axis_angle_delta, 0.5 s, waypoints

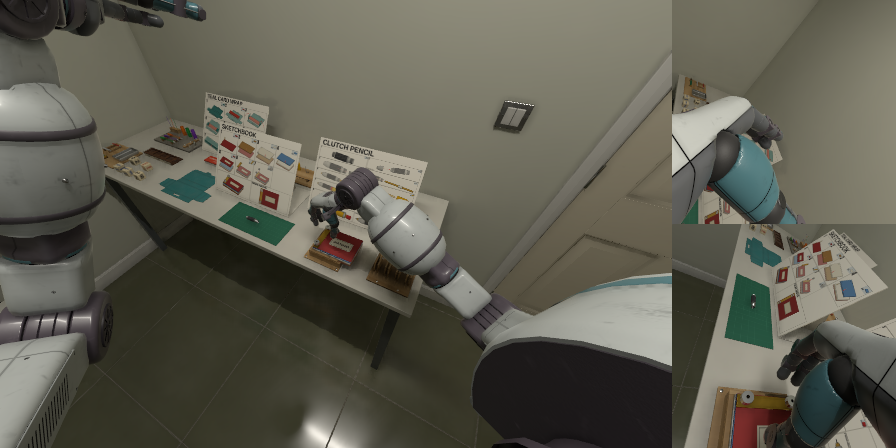R 655 -218 134, 0 -1 -100, 96 28 0, 61, tips 21 19 153, 34 98 155, 9 102 155. L 717 18 692, 47 -83 -30, -86 -51 4, 119, tips 21 14 152, 30 -130 154, 6 -130 154. Base. Head -22 46. Camera 103 -31 749, 64 -26 -72, -38 -93 0

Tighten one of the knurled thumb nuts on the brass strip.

right position: 0.3 1.2 -0.5; rotation: 0.01 0.01 1.00 34.5; gripper: 3.0; thumb: 0.0 1.4 0.0; index: 0.0 -1.7 0.0; middle: 0.0 -1.9 0.0
left position: 0.0 0.0 0.0
base: 0.0 0.0 0.0
head: -0.1 0.0
